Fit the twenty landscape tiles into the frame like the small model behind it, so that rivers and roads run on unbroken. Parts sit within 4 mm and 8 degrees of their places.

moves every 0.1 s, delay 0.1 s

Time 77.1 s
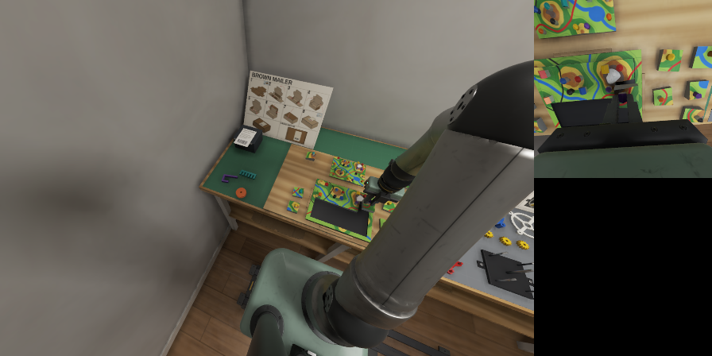C557 R601662326500600499593500462013e563530288

R499503500
R500502500
hold
hold
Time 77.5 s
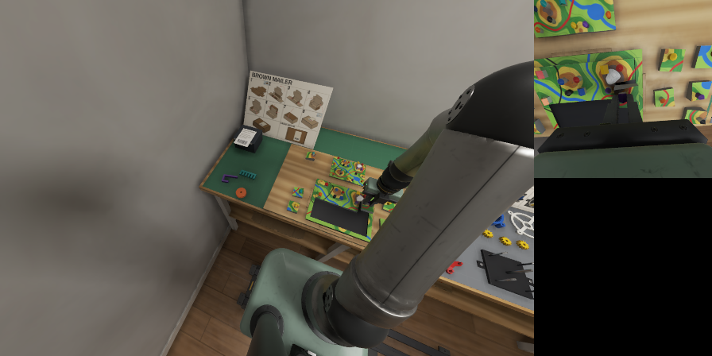C557 R600663326500600499593500462013e564530289

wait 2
R500503500
R500505500
R500507500
R500509499
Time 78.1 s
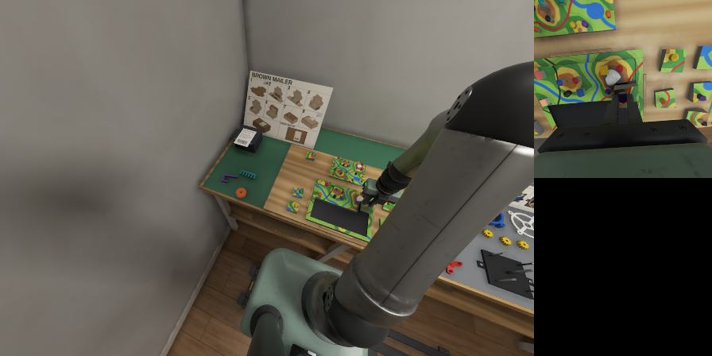C557 R600665326500600500593500463013e565531290

R500510499
R500510500
R499508501
R499506501
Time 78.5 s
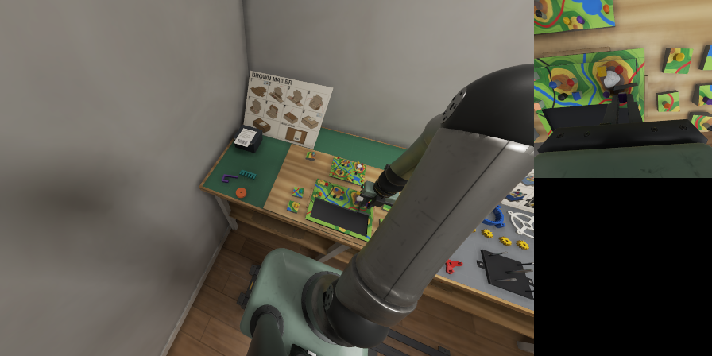C557 R600669326500600499593500463013e567533292

R500505502e499503506
R500506502
R500505502
R501503501
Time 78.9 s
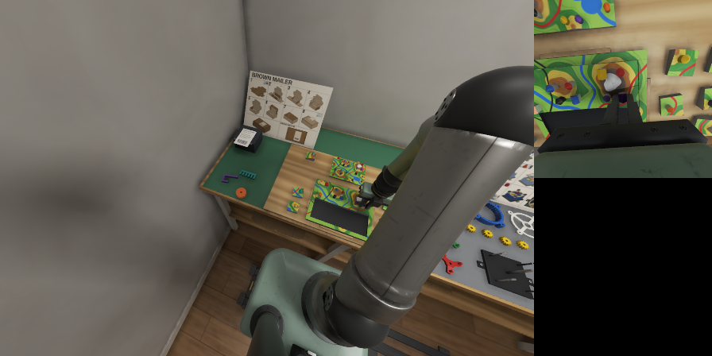C557 R600672326500600499593500463013e567535295

R500501501501500500500
hold
hold
R500501501500500500510
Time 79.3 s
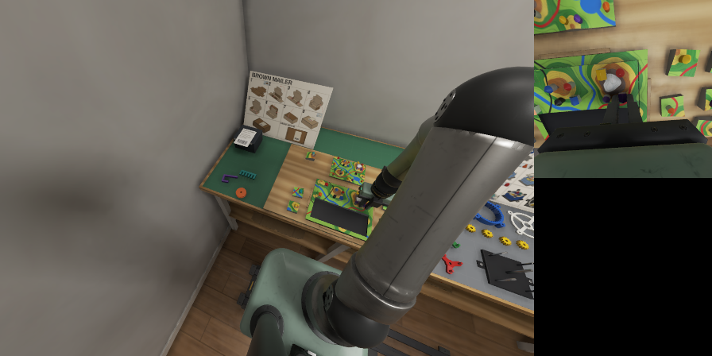C557 R600672327500600500593500462013e567535295

R500501501500500500507
hold
R500500500
R500499500
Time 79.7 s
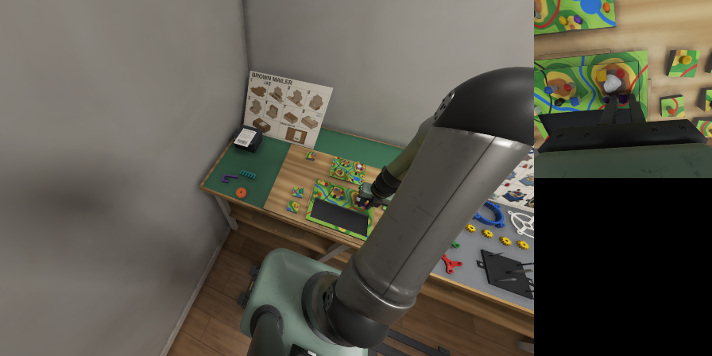C557 R600672327500600500593500462020e567535296

R500492500
R501485500
R508486503500498500500
R518490508500496500500
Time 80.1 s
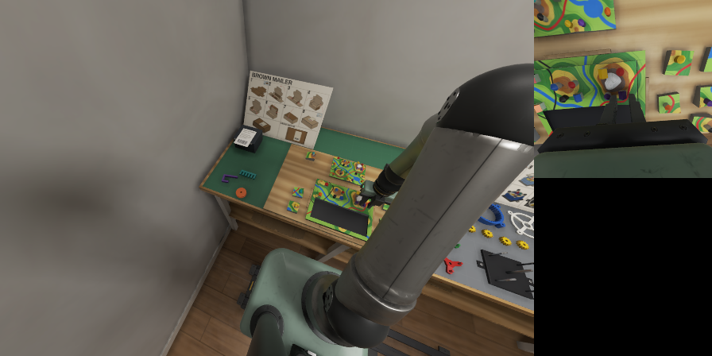C557 R601668327500600500593500463020e566534294

R535495515500493500500
R549498522500490500500
R557500525500489500500
R558500526500488500500
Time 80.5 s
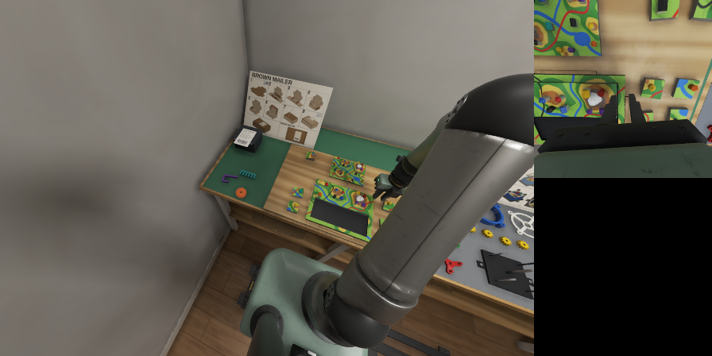C557 R618666335500600500597500474020e573537295

R558500526500488500500
R558500526500489500500
R557500525501489499500
R555500525501489499500
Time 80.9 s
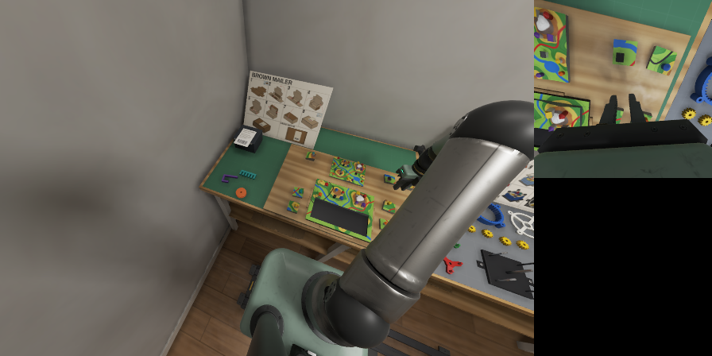C557 R644666346499600499600501492020e588549301

R546502521501490500500
R535504516501493500500
R521504509500496499500
R508504505
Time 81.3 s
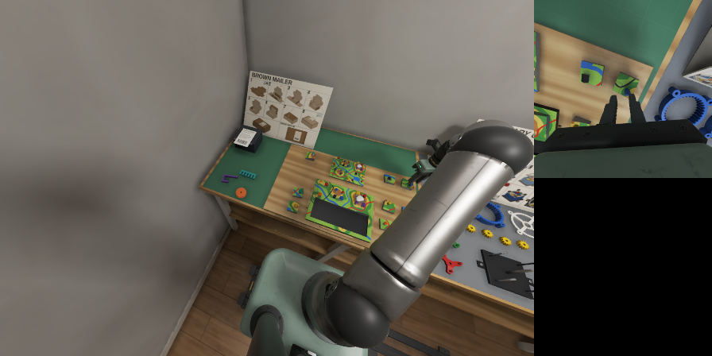C557 R662667354499600500600501505020e600563304

R502502502
R500502500
hold
hold
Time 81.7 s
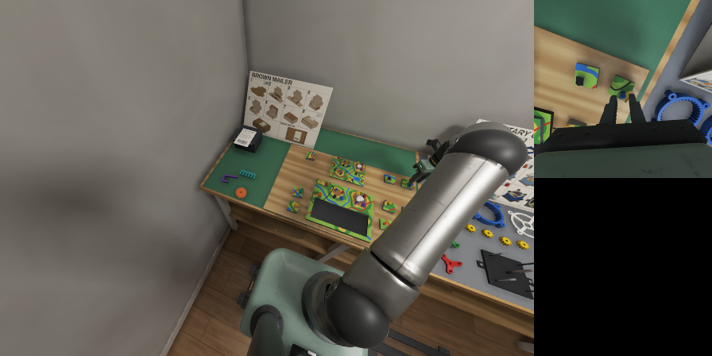C557 R663668354500600499600500506020e601566305

hold
R500503500
R500507500
R500510500
R499511500
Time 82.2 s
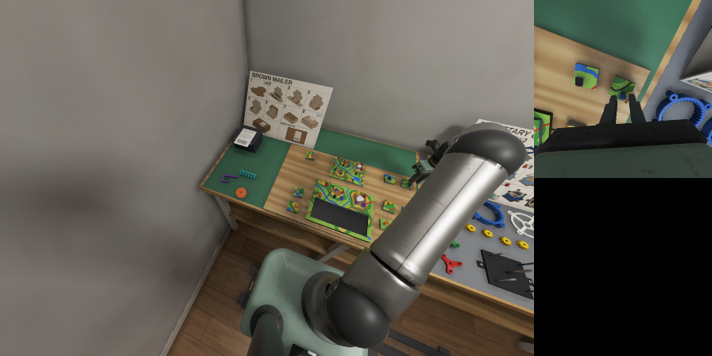C557 R663670354500600499600500506020e602566305

R499509499
R500506500
R501503500
hold
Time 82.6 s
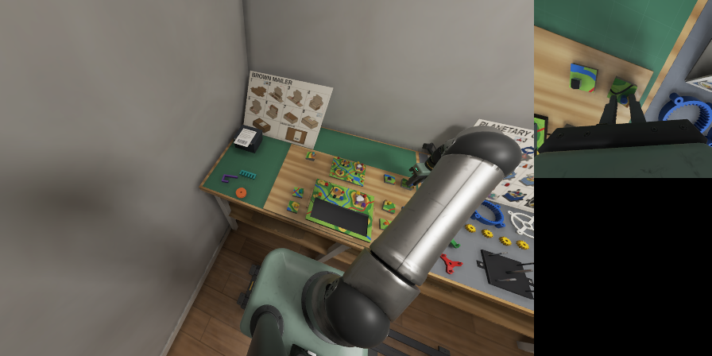C557 R663674354500600500600500506020e602568306

hold
hold
R500500500500500500479
hold
hold
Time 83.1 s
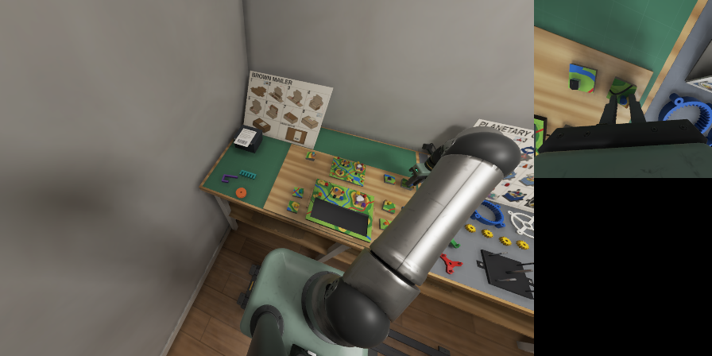C557 R663674354500600500600500506012e603568306

hold
R500496500
R499487500
R491477498
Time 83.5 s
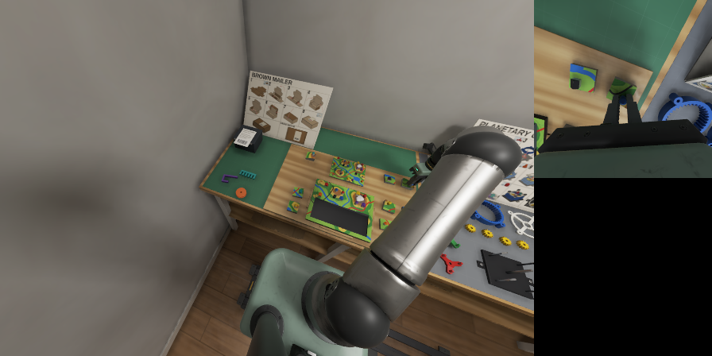C557 R663673354500600500600500506012e602568306

R477470495e479469494
R461472490500499500500e470461491
R447480487e465459488
R438489485500499501500e463462487
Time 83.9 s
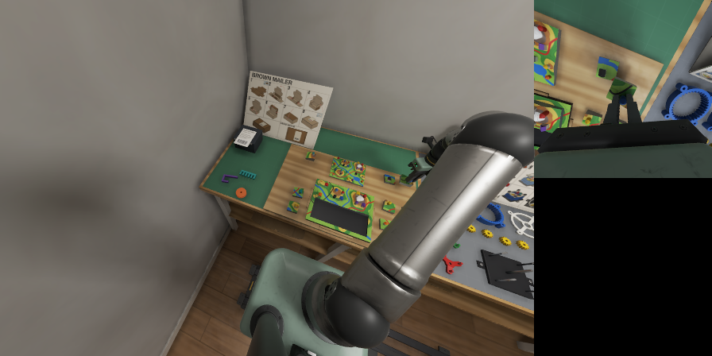C557 R650661351501600500600499506012e594555303

R436496484500498501500
R436500484
R436500484499498500500
R436499484
